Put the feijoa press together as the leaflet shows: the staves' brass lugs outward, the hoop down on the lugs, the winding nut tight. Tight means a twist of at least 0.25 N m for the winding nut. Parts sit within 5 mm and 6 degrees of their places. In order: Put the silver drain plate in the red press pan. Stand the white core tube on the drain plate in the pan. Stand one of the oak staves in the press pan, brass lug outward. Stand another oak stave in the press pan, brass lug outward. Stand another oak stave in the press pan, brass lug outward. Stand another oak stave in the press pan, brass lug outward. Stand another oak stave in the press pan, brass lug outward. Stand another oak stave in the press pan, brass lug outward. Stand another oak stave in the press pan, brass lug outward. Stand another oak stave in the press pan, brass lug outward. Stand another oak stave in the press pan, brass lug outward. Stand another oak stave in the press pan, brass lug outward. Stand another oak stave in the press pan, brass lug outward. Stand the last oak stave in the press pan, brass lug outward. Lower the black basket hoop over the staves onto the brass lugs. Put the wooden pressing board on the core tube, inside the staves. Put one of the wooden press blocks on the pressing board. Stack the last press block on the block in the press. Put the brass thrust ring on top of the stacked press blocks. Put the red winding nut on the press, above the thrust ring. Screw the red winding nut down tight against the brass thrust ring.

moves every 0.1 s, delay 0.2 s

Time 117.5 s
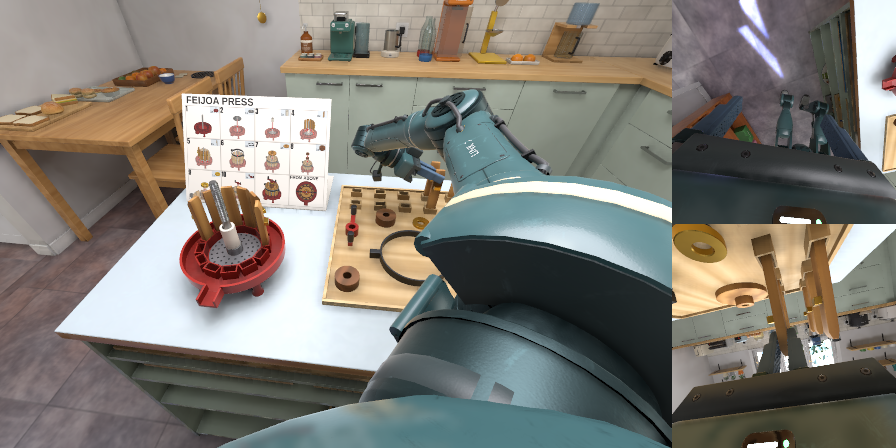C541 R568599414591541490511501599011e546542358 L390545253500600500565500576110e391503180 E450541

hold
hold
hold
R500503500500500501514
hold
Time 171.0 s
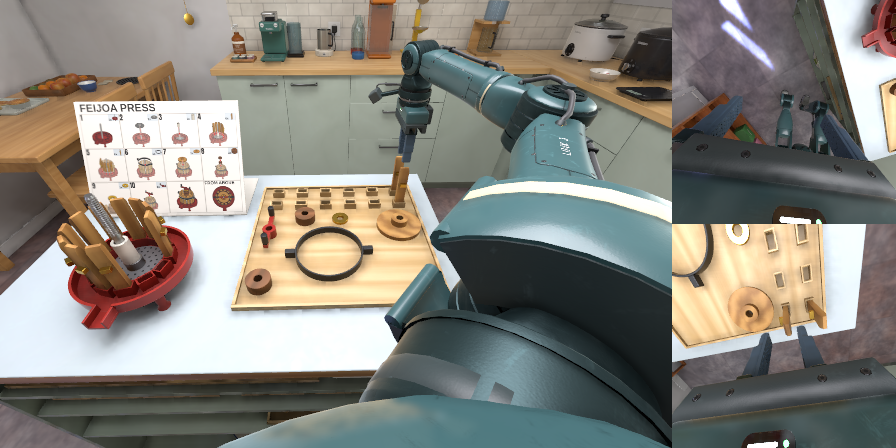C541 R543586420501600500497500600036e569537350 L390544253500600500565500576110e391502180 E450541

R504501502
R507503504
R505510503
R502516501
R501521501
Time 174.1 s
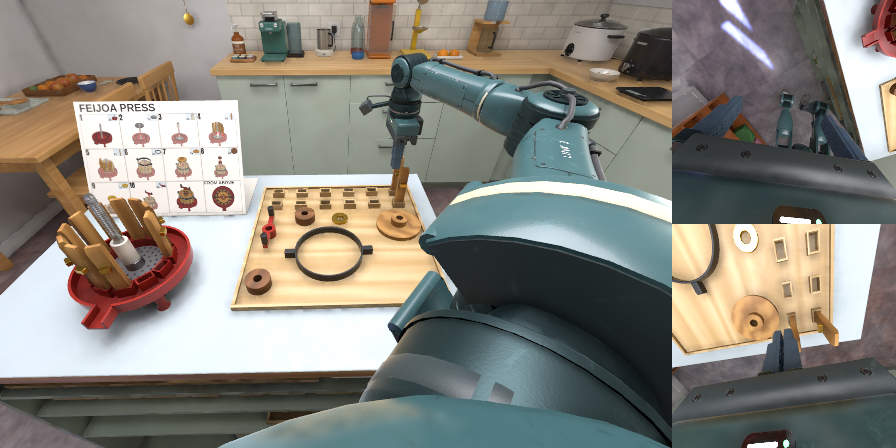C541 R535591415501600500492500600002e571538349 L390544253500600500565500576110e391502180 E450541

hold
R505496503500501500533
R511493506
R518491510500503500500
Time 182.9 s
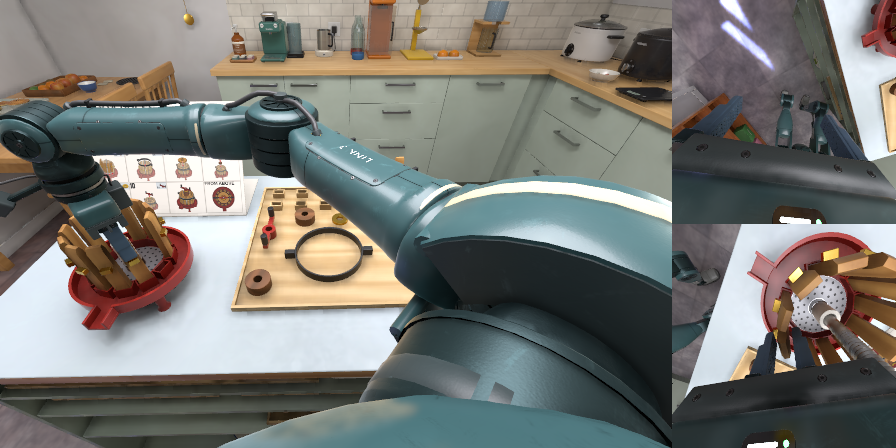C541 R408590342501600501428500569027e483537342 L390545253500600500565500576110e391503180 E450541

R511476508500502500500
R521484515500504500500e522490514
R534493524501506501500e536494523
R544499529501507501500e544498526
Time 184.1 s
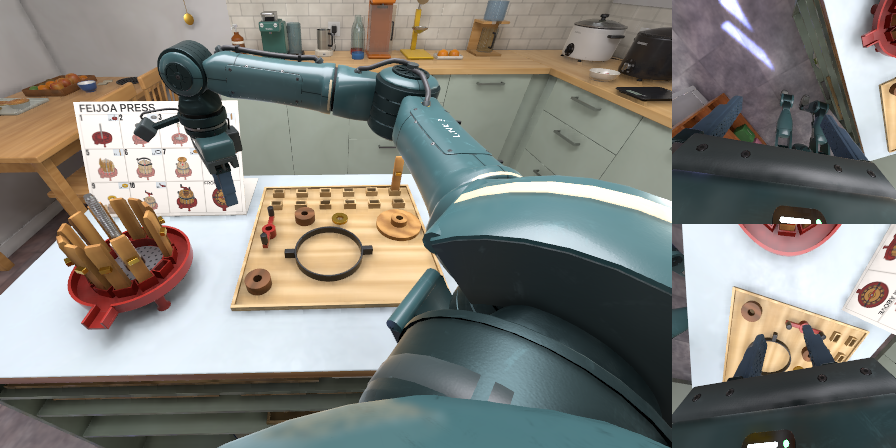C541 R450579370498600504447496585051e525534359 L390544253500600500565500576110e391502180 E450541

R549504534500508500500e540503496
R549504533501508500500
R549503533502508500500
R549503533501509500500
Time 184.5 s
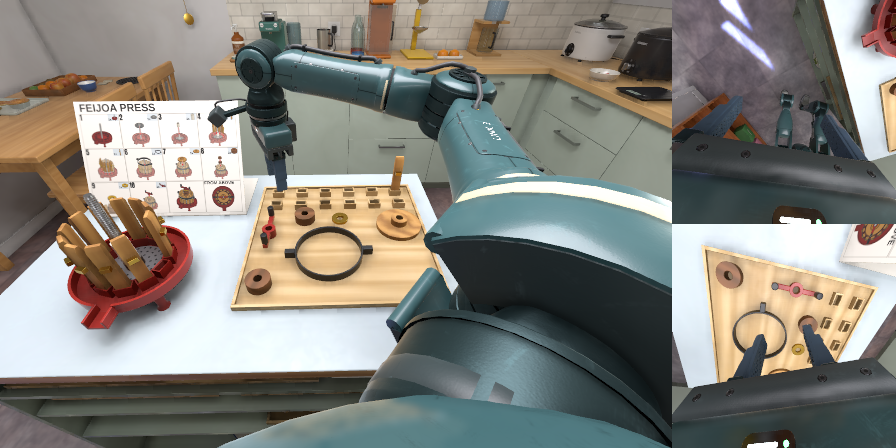C541 R472581385498600504458495590051e543534358 L390544253500600500565500576110e391502180 E450541

R548503533501509500500
R548504533501508500500
R549504533501508500500
R549503534501508500500
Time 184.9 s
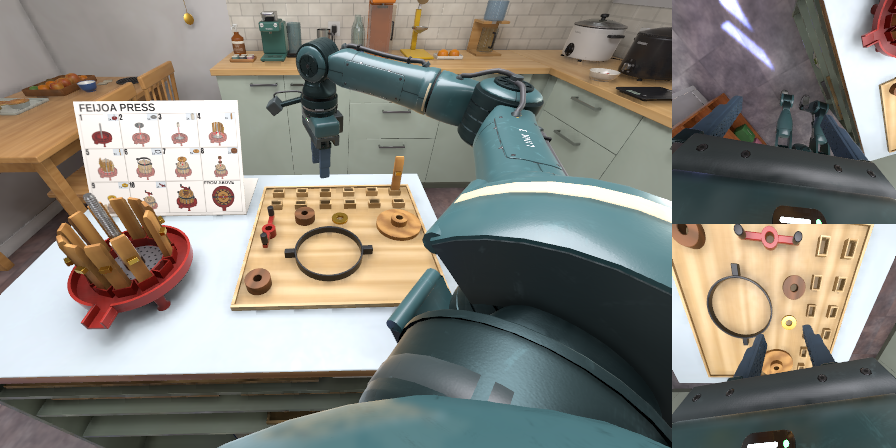C541 R494582400498600506470493595051e557536355 L390544253500600500565500576110e391502180 E450541

R548503534502508500500
R549504533502508500500
R549504533501508500500e503497497
R548504533501508500500
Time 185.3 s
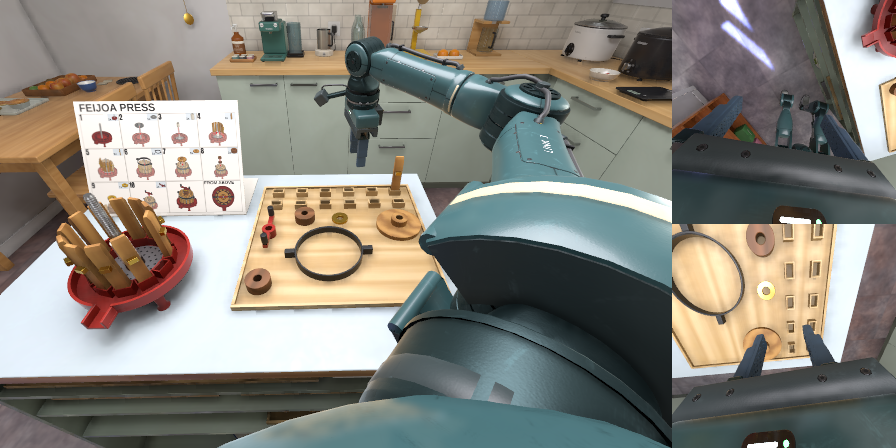C541 R516584415499600508482492598051e564538353 L390544253500600500565500576110e391502180 E450541

R542507529502507500500
R536511524502506500500
R524517517501504500500
R512523510500503500500
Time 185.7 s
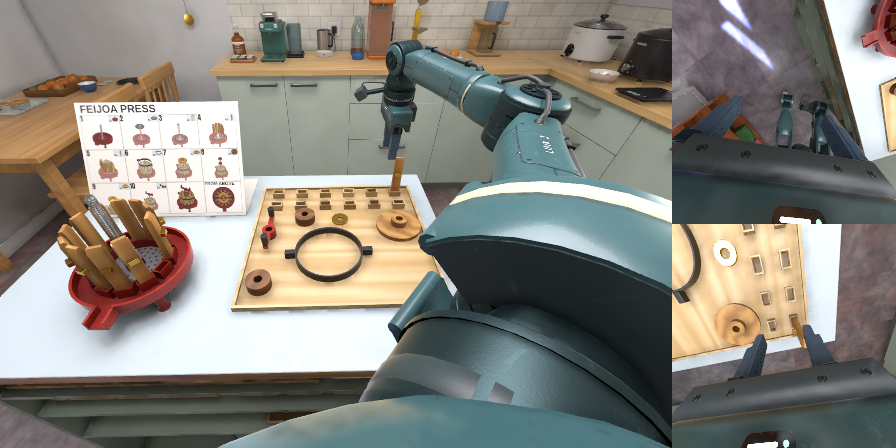C541 R537587428499600510494490599051e563538353 L390545253500600500565500576110e391503180 E450541

R504528505
R501530501
R500523500
R499514500
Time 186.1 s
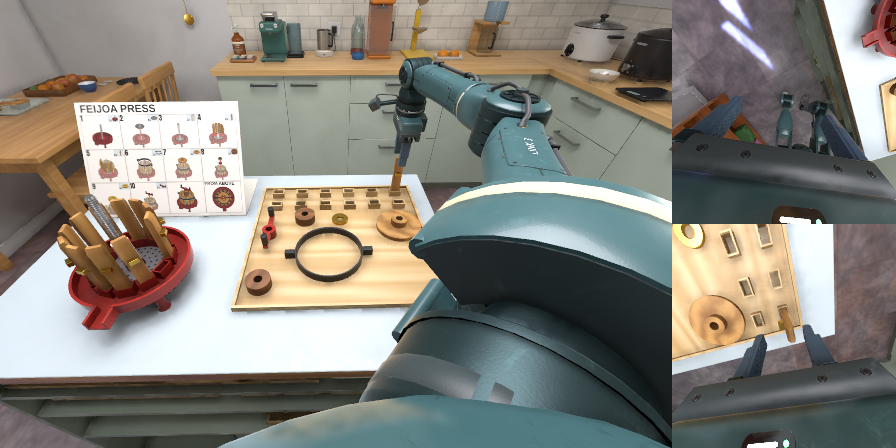C541 R544597433500600510498490599051e560540354 L390545253500600500565500576110e391503180 E450541

R499506500
hold
R500500500
hold
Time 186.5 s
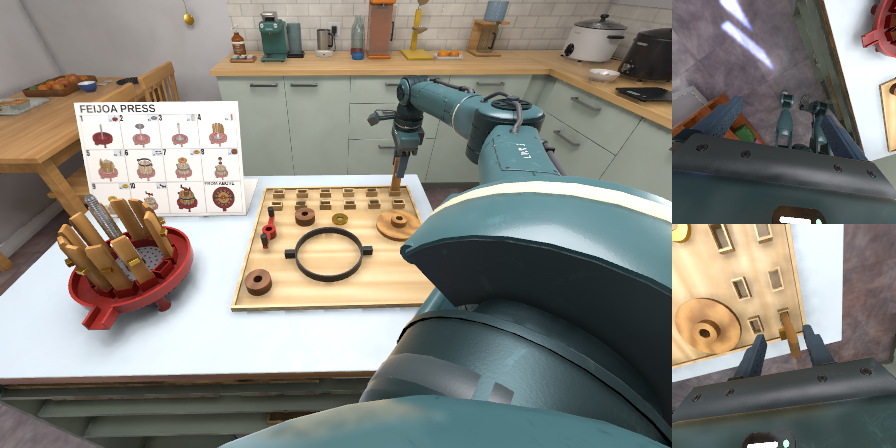C541 R544604433500599510498490599051e559543354 L390545253500600500565500576110e391503180 E450541

R500500500500500500460
R501500500500500500460
R502500500500499500461
hold
hold
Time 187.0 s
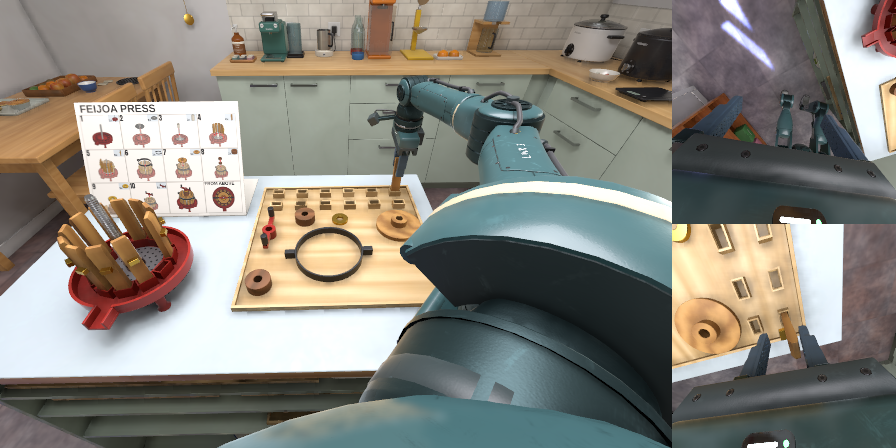C541 R544604433500599510498490599036e559543354 L390545253500600500565500576110e391503180 E450541

hold
R500500500
R500499500
R500493499
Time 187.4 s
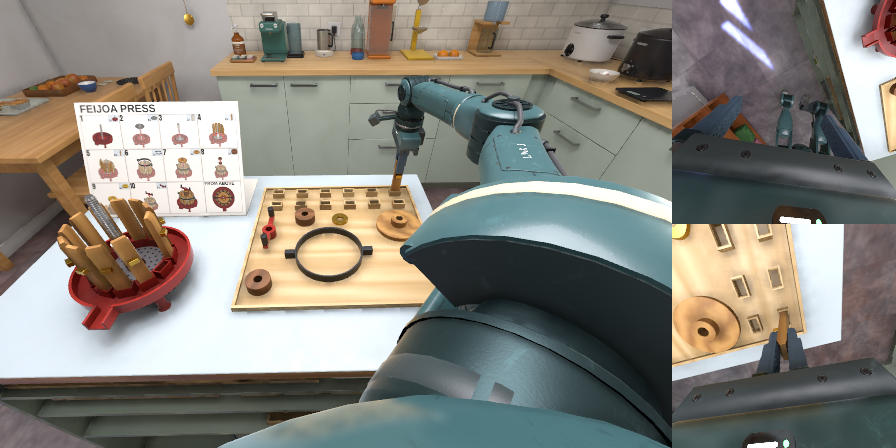C541 R545604433500599510497490599011e560543354 L390545253500600500565500576110e391503180 E450541

R500485499
R500479498
R498476496
R489477490500497499500
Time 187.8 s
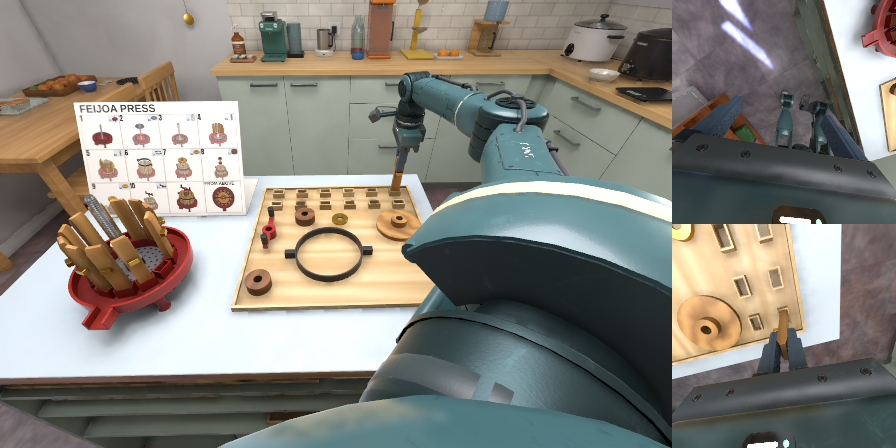C541 R545601433500599510497490599011e560542354 L390545253500600500565500576110e391503180 E450541

R478481485500494499500
R466483478499490500500
R456484472499487500500
R453483470499487500500e501494499 Le501500500
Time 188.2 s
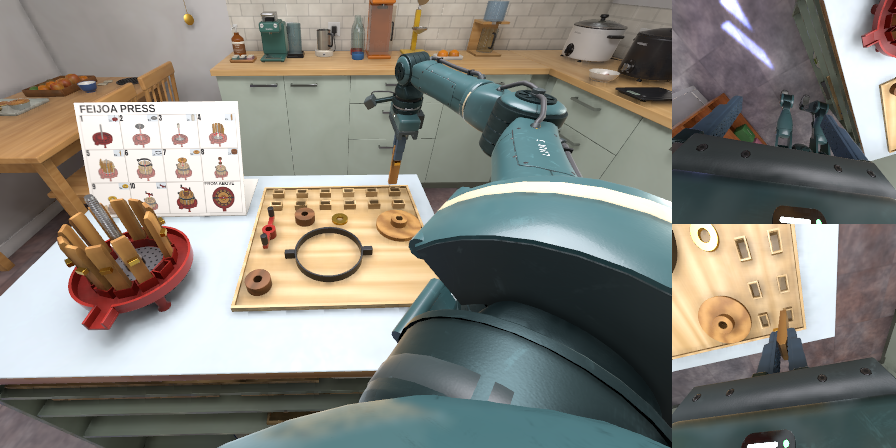C541 R540591429500599510493490599011e564539353 L390545253500600500565500576110e391503180 E450541

R452483469498487500500
R451483469498486500500
R451483469498486500500
R451483469498486500500
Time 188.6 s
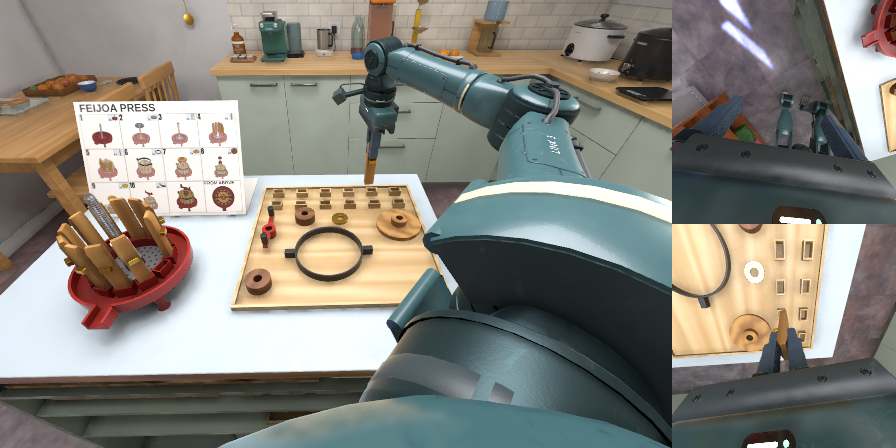C541 R519583416499600509474491596011e565537352 L390544253500600500565500576110e391502180 E450541

R451483470499486500500
R452483470499486500500e477490507
R452483469499486499500e474491507
R452483470499487499500e469492507
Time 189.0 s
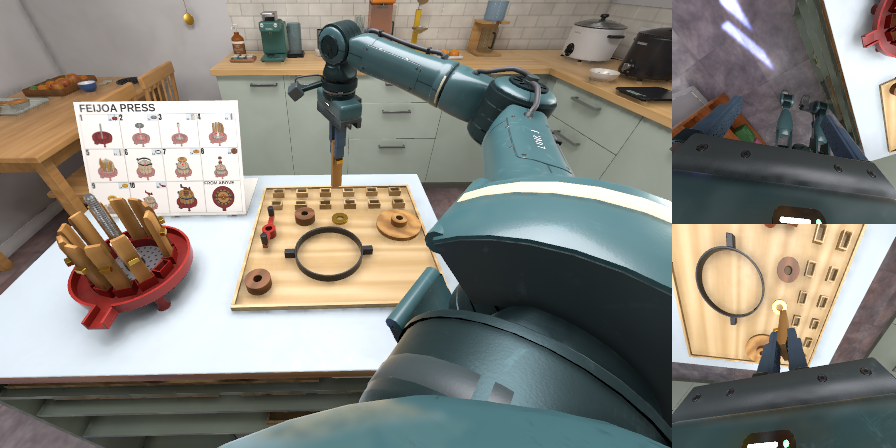C541 R498576403497600506454493588011e558535355 L390544253500600500565500576110e391502180 E450541

R452484470498487500500e466491506
R452483470499486500500e465490504
R452483469499486499500e462489502
R452483469499486499500
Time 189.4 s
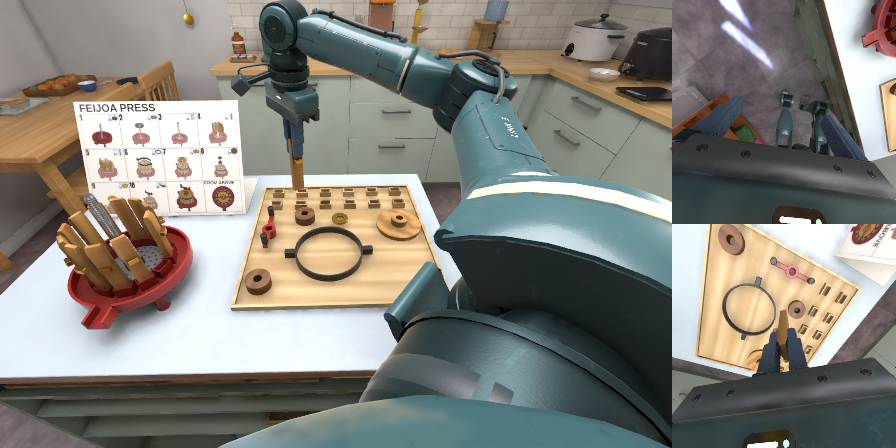C541 R476568390497600504436495577011e544531358 L390544253500600500565500576110e391502180 E450541

R452484470499486500500
R452484470499487499500
R452483470499487499500
R452483470500486500500e453486486
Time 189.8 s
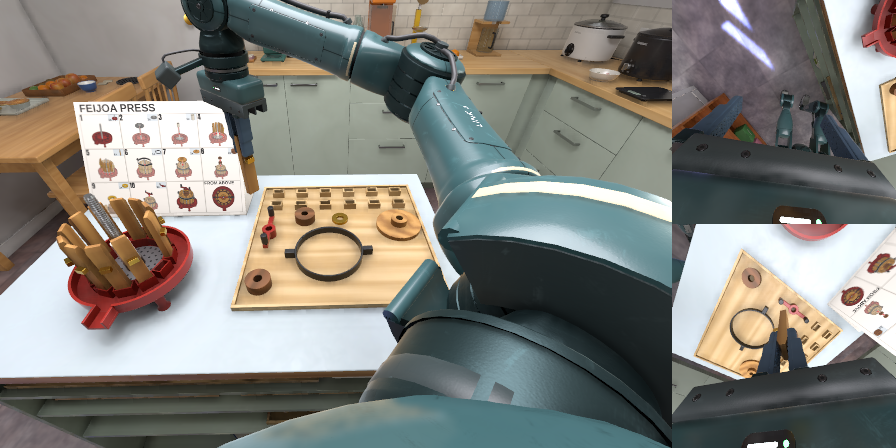C541 R455561376498600502421497561011e526526358 L390544253500600500565500576110e391502180 E450541

R452483470500486500500e453485481
R453485470500487499500e452488477
R455489471500487499500e454490474
R461498476500489500500e462495476
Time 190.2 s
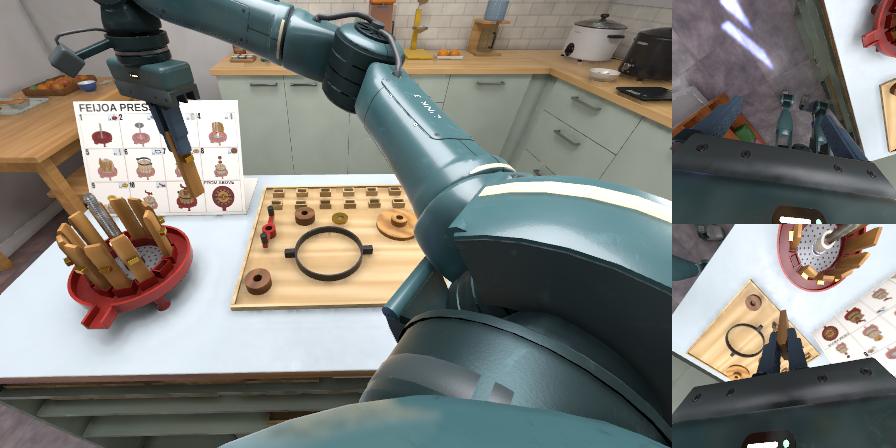C541 R433553363499600501410499543011e504520352 L390544253500600500565500576110e391502180 E450541

R469509481500491500500e471503481
R479524487500494500500e483510491
R487536492500497500500
R494546497
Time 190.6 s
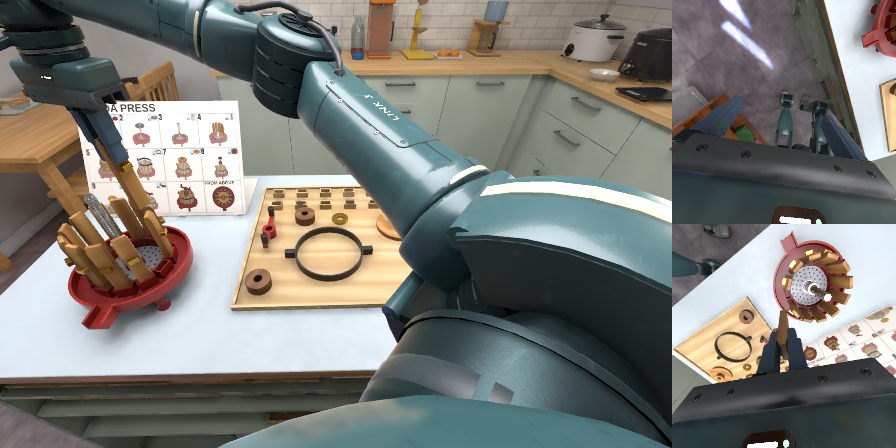C541 R416552352501600501404500527011e487519342 L390544253500600500565500576110e391502180 E450541

R498551499
R500545500
R500536500
R500524500
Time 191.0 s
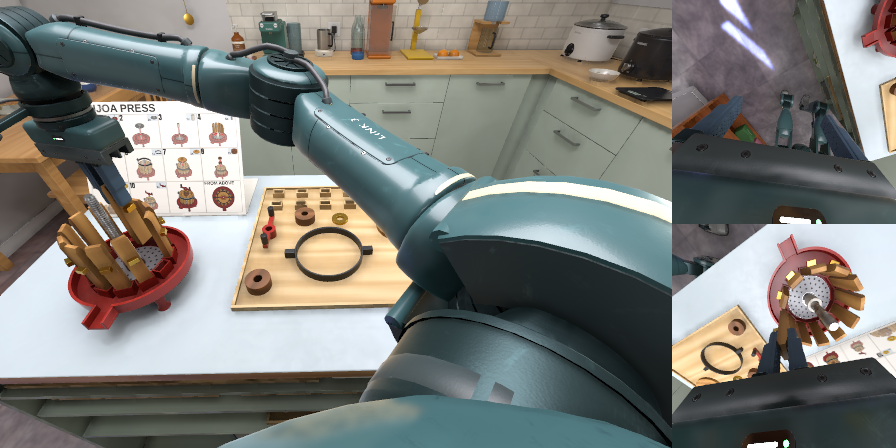C541 R412572350501600501403500525011e486529343 L390544253500600500565500576110e391502180 E450541

R501514501500499500500e503505502
R501506500e502499501
hold
hold
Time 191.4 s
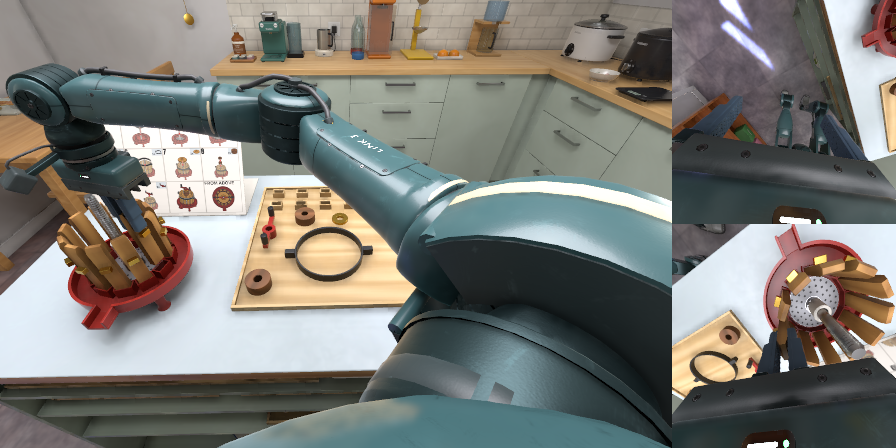C541 R412583350501600501403500524011e487534344 L390544253500600500565500576110e391502180 E450541

hold
R500502500499501500500
R500504500
R500507500
R500509500500500501500
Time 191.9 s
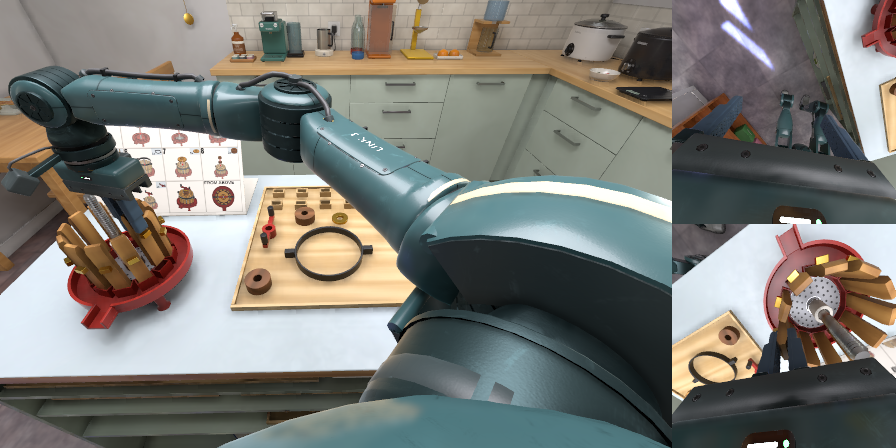C541 R412584350501600500403500524011e487534345 L390544253500600500565500576110e391502180 E450541

R500511500
R500512500
R500512500
R500508500
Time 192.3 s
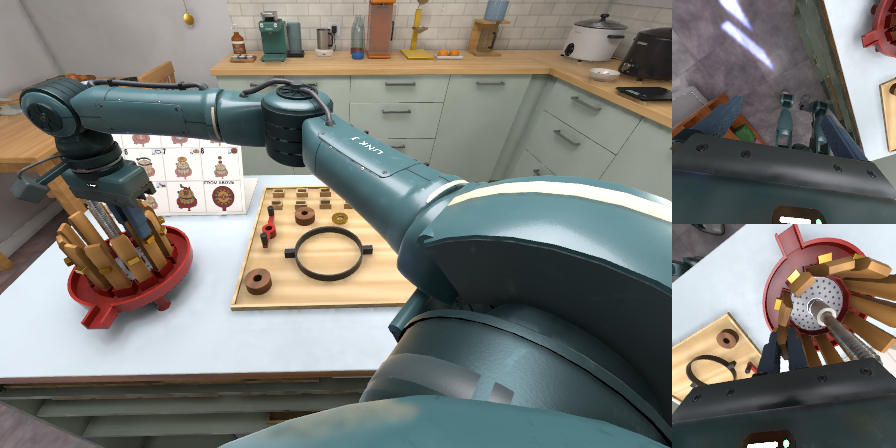C541 R412587350500600500403500525011e487536345 L390544253500600500565500576110e391502180 E450541

R500504500
hold
hold
R500500500500500500511
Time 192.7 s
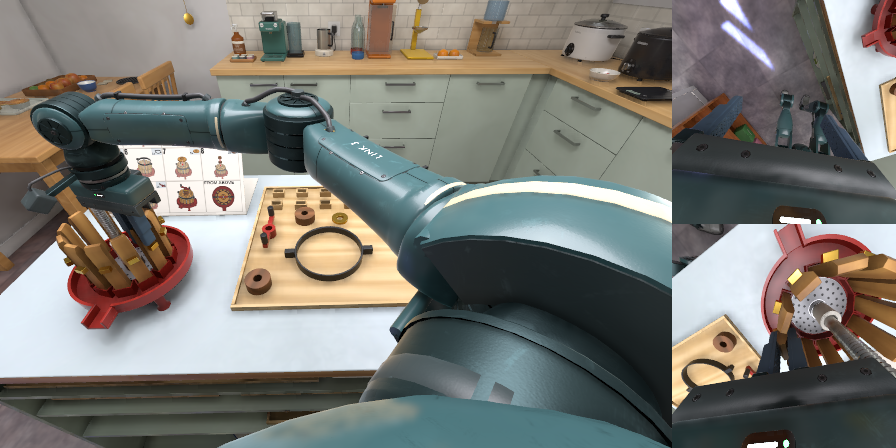C541 R412591350500600500403500525011e488538345 L390544253500600500565500576110e391502180 E450541

hold
hold
hold
hold
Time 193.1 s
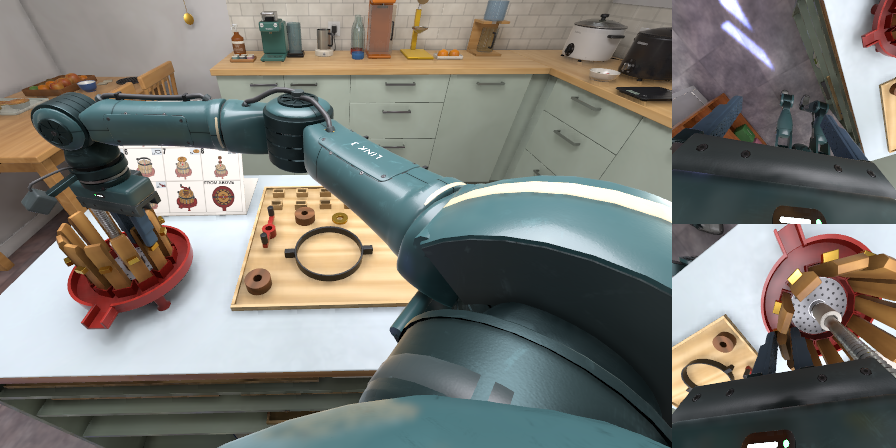C541 R412591350500600500403500525022e488538345 L390544253500600500565500576110e391502180 E450541

hold
R500493500500500500514
R500484500
R499475500
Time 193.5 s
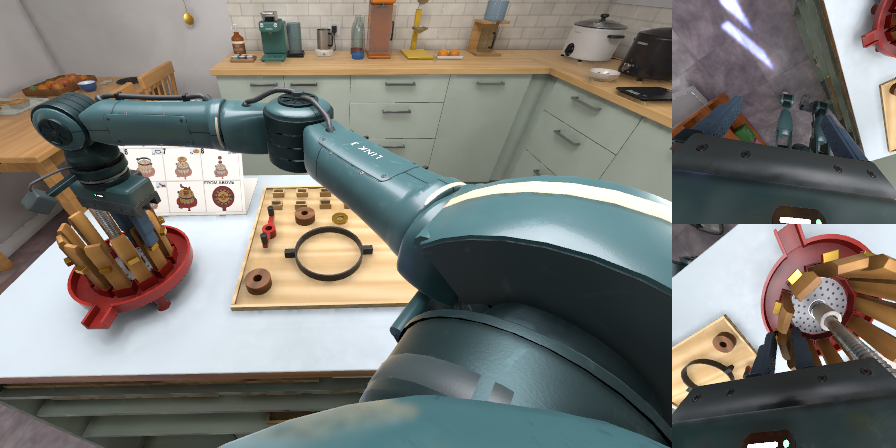C541 R412591350500600500403500525022e488538345 L390544253500600500565500576110e391502180 E450541

R500472500
R504477501500502500500
R511486503500504500500
R524498506500508500500e523496515
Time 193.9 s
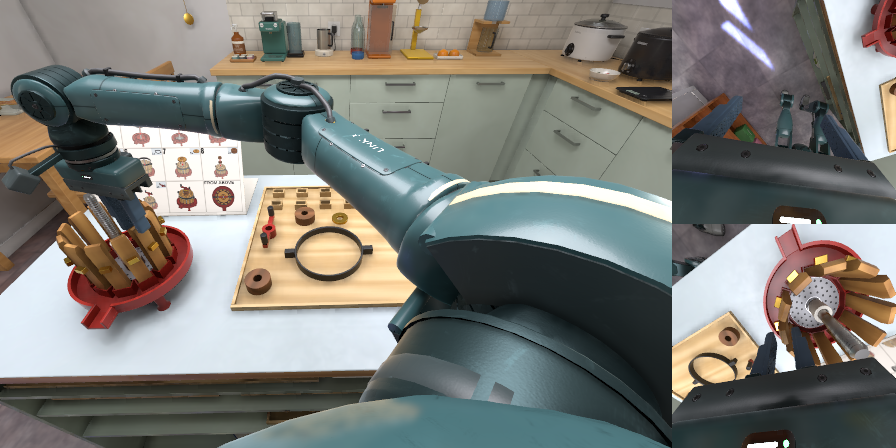C541 R412582350500600500403500525022e487534345 L390544253500600500565500576110e391502180 E450541

R537508509500513500500
R548514511500516500500
R554516512500518500500
R556516513500519499500
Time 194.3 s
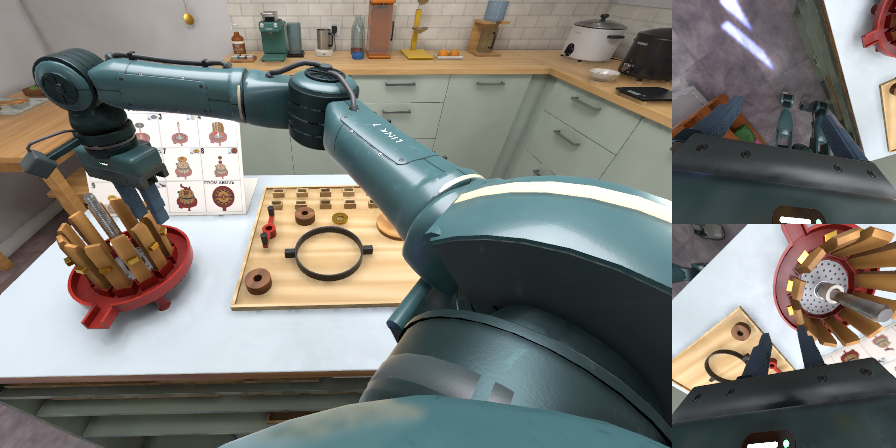C541 R422580352499600500407499537036e498532351 L390544253500600500565500576110e391502180 E450541

R556517513499519499500
R556517513499519500500e555505507
R556517514500520500500
R556517513500520499500
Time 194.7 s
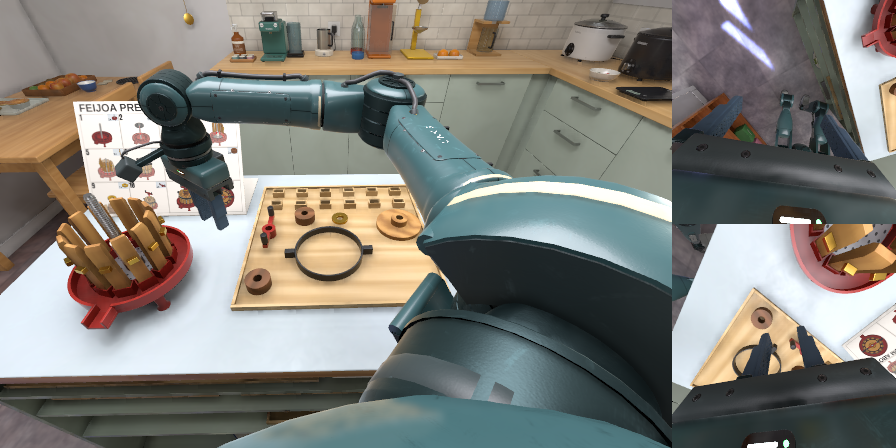C541 R447587357500600500421499561036e522537359 L390544253500600500565500576110e391502180 E450541

R556517513500519499500
R556517513500519499500
R555517513499519500500
R555517513500519500500e549499482
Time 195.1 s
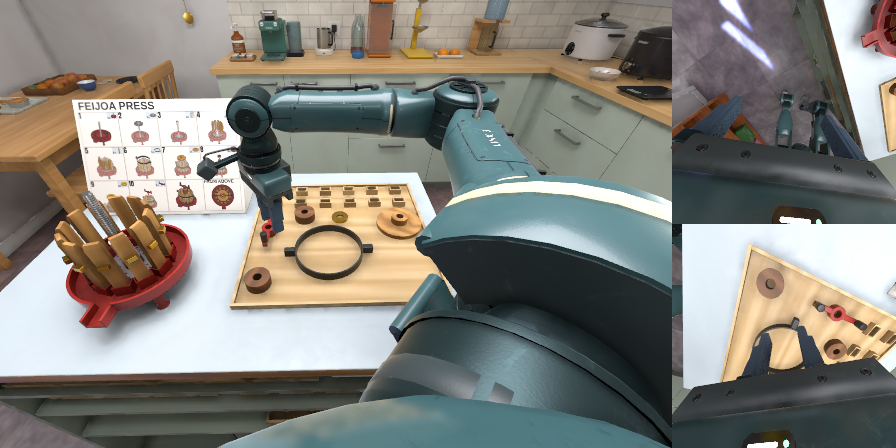C541 R472593363500600501443499582036e547538358 L390543253500600500565500576110e392502180 E450541

R556517513500519499500
R554516512500518499500
R551516512500517500500
R543515510500515500500
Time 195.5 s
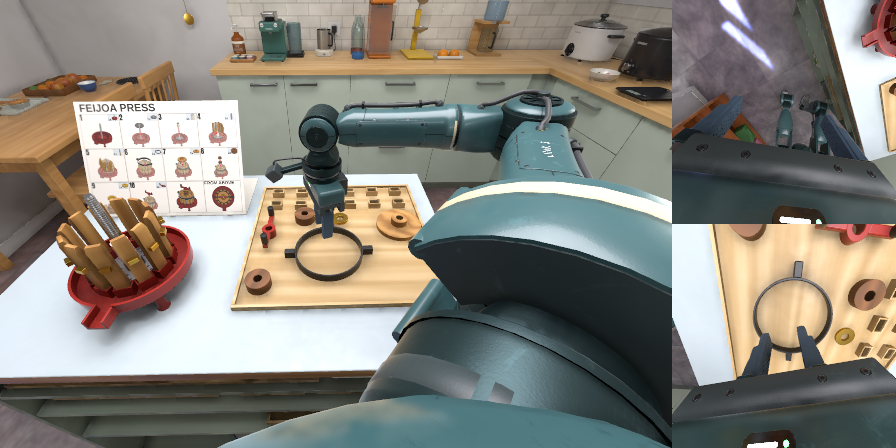C541 R496602369500600500469500595036e569540350 L390544253500600500565500576110e391502180 E450541

R533515507500511499500
R519518505500506499500
R507521502500503500500
R501518501
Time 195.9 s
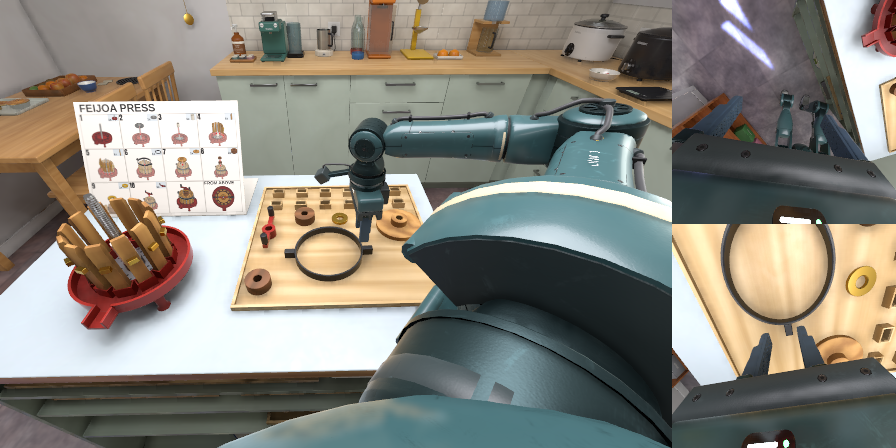C541 R516609373500600500491500600036e582540341 L390544253500600500565500576110e391502180 E450541

R500513500
R500507500
hold
hold
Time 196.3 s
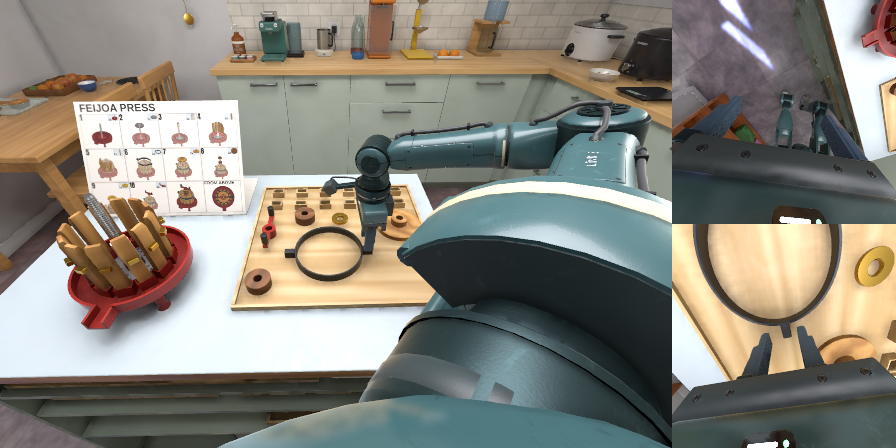C541 R518617373500600500494500600036e582540341 L390544253500600500565500576110e391502180 E450541

hold
R500504501
R500509503500500499500
R501515503
R500519502
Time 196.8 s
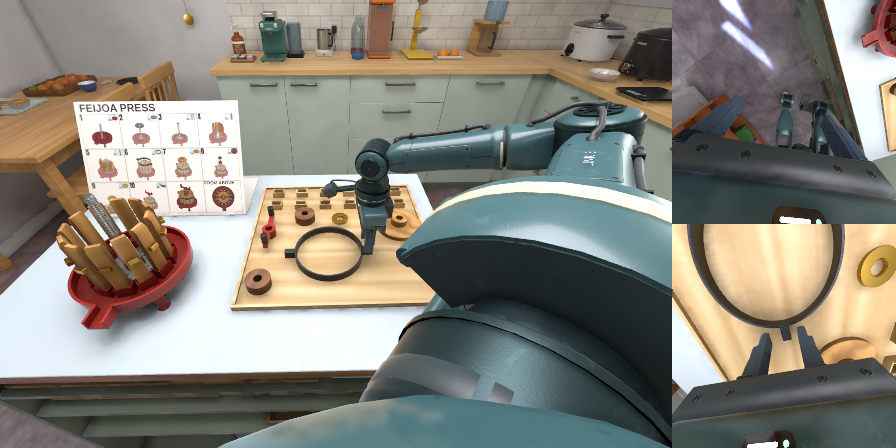C541 R518619374501600500494500600036e582540342 L390544253500600500565500576110e391502180 E450541

R500516500
R500509500
R500504500
hold
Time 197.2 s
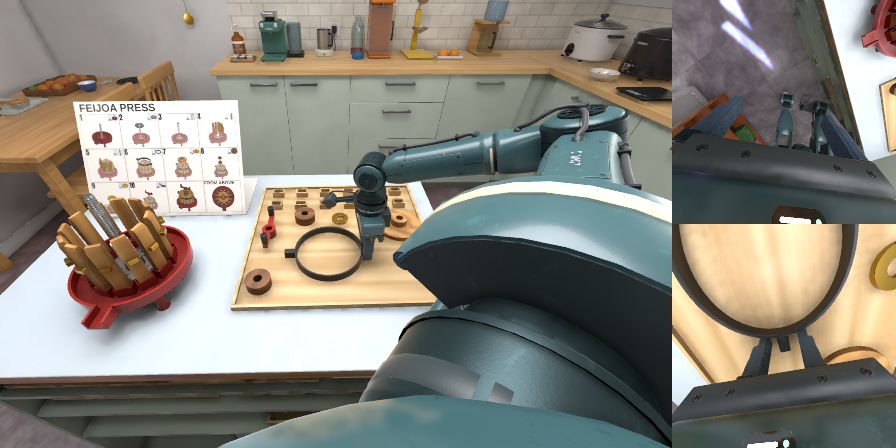C541 R518625374501600500494500600036e579541343 L390544253500600500565500576110e391502180 E450541

hold
R499501500500500500464
R498501500
R497501500
hold
R499501501
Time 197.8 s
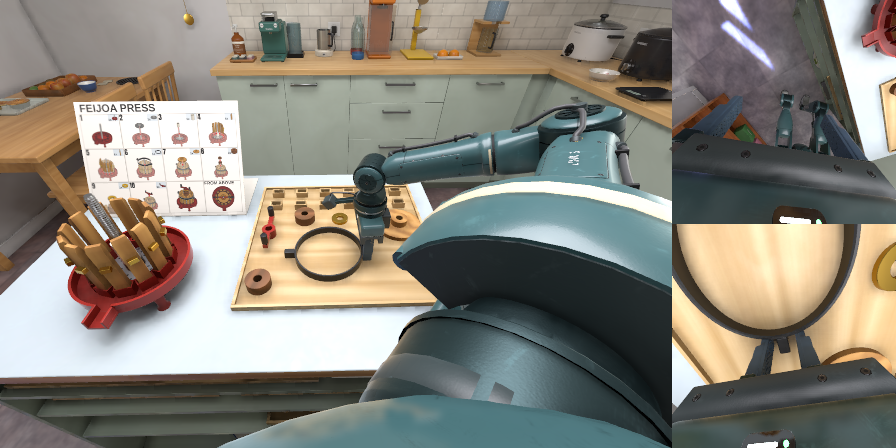C541 R518626374501600500494500600026e579541344 L390544253500600500565500576110e391502180 E450541

hold
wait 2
R499496501
R499489501501500500500
R499476501
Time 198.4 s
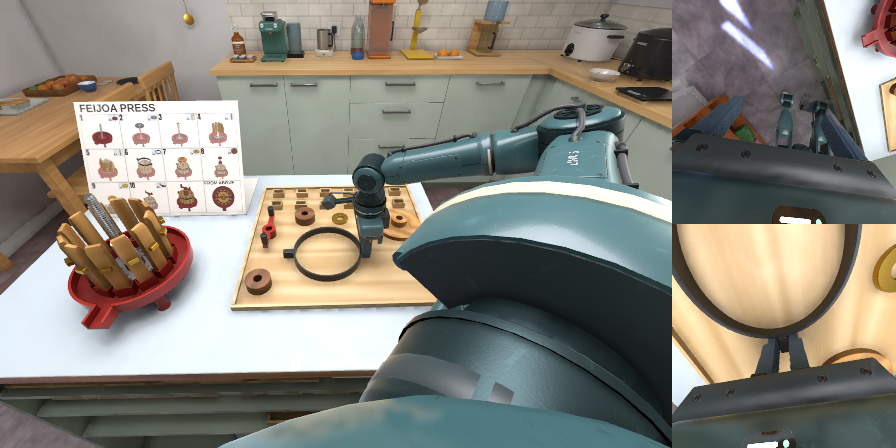C541 R517626374501600500494500600014e579541344 L390544253500600500565500576110e391502180 E450541

R500465500
R500459500
R500459500
R500464500
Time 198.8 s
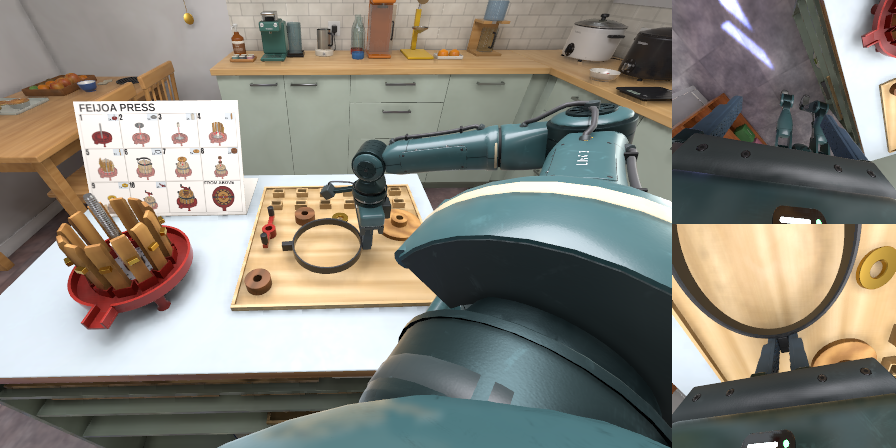C541 R517617374502600501494499600014e581540342 L390544253500600500565500576110e391502180 E450541

R499471499
R499480499
R500488500
hold
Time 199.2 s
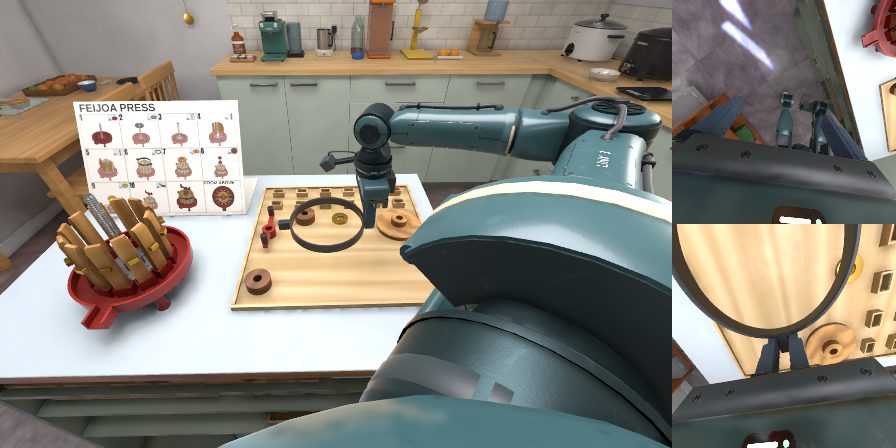C541 R517601374502600501494499600014e583539340 L390544253500600500565500576110e391502180 E450541

R500498500
hold
R499499500500500502500
hold
hold
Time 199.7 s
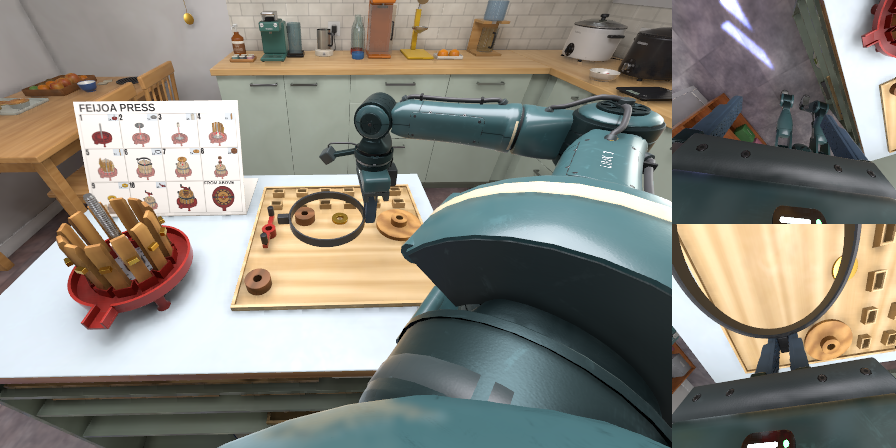C541 R517598374502600501494499600014e583539340 L390544253500600500565500576110e391502180 E450541

R500492500
R498484499
R488477497
R477473495
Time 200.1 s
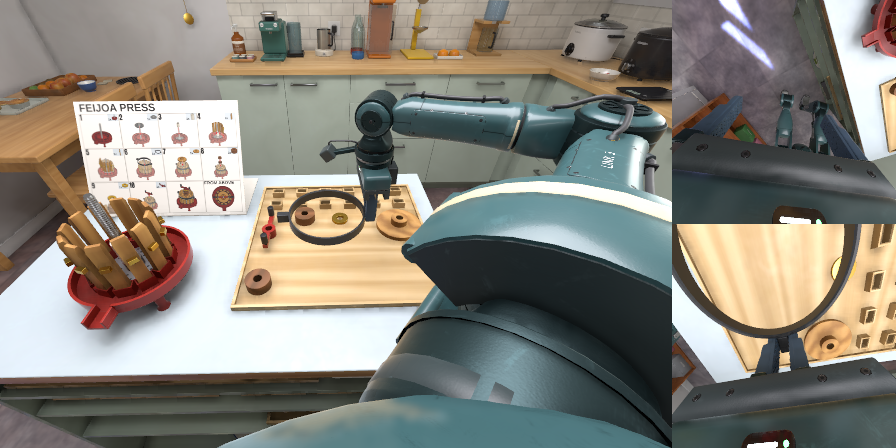C541 R517596374502600501494499600014e583539340 L390544253500600500565500576110e391502180 E450541

R463472493500501502500
R452475490
R447477489e456495526 Le500500500
R446478488e452492523
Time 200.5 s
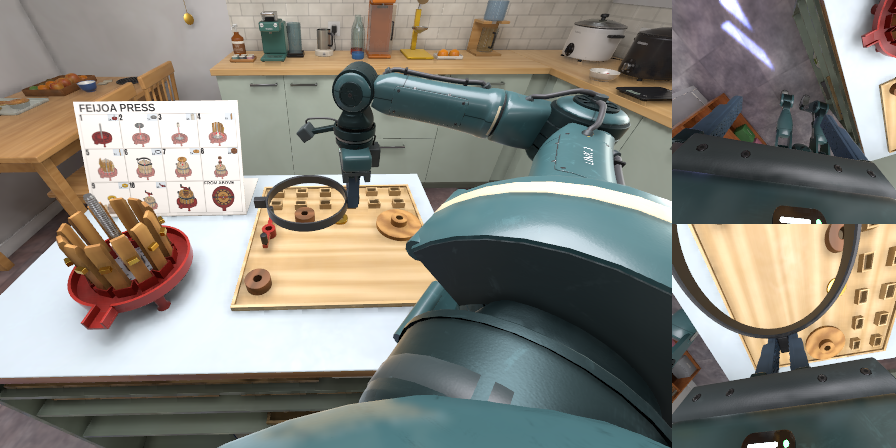C541 R505585372501600501495499600014e577539345 L390544253500600500565500576110e391502180 E450541

R446477489500501502500e451490519
R447478488e450490515
R447478489e450489511
R446479489500500502500
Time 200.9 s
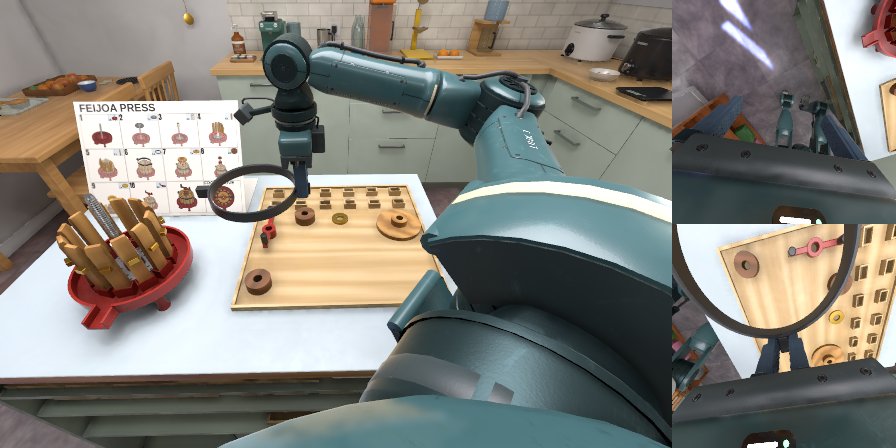C541 R481576367501600501496499600014e556536355 L390544253500600500565500576110e391502180 E450541

R446478488
R447478488500500502500
R446478489
R446478489500501502500
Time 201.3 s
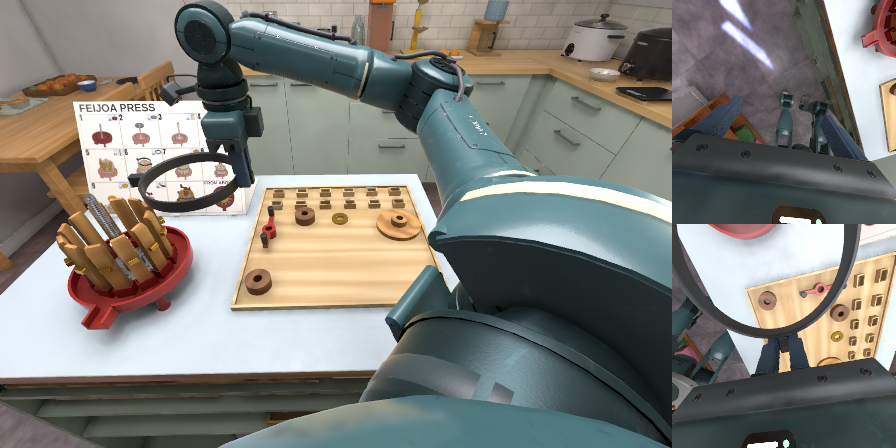C541 R457567362501600501496499600014e533531359 L390544253500600500565500576110e391502180 E450541

R447479489
R449480489e451483480
R456485491
R464492493
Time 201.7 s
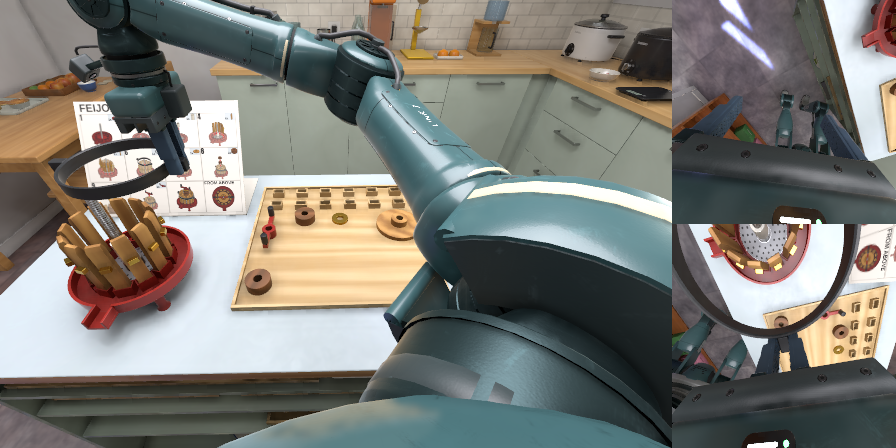C541 R434558357501600500498500600014e508526354 L390544253500600500565500576110e391502180 E450541

R475503496
R485511498
R493513500500500502500
R498510500
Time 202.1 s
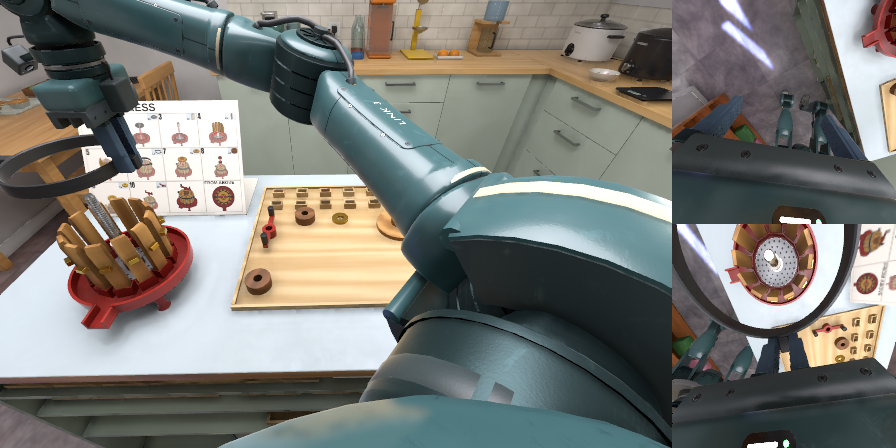C541 R420557354500600501498499600014e492522346 L390544253500600500565500576110e392502180 E450541

R500505500
hold
hold
hold
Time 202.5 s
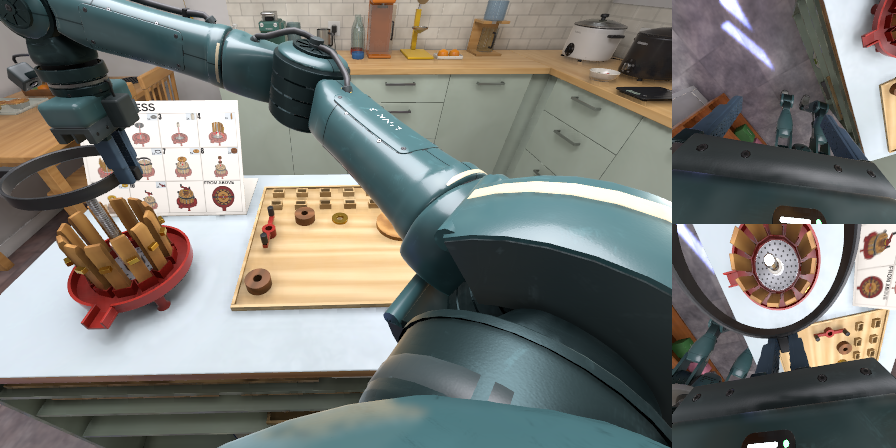C541 R419561354500600501498499600014e491524346 L390544253500600500565500576110e391502180 E450541

R501500501500501502500
R501503502
R501507502
R500512500
R499520500
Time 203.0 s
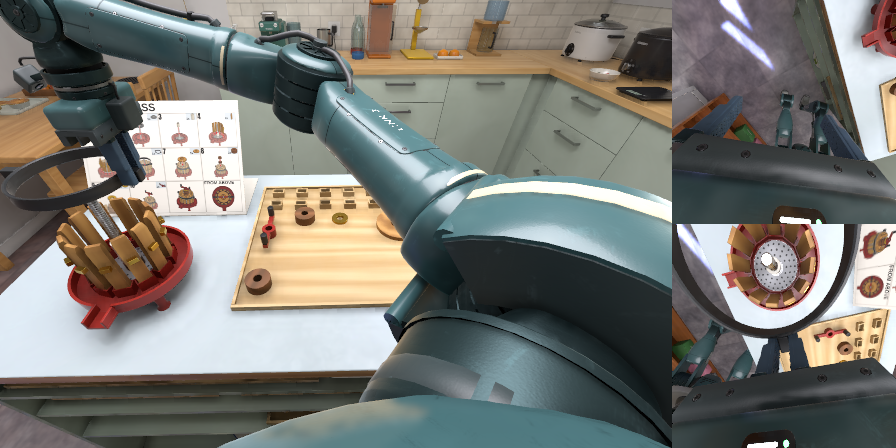C541 R419562355499600501498499600014e492525347 L390544253500600500565500576110e391502180 E450541

R499527500
R500530500e504512505
R500530500
R500529500
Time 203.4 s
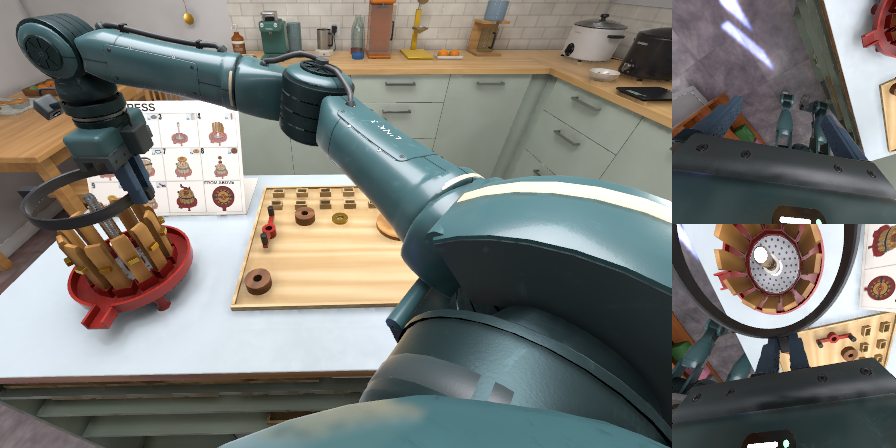C541 R419573354499600501498499600014e493530348 L390544253500600500565500576110e391502180 E450541

R499530500
R499526500
R500522499
R500515500
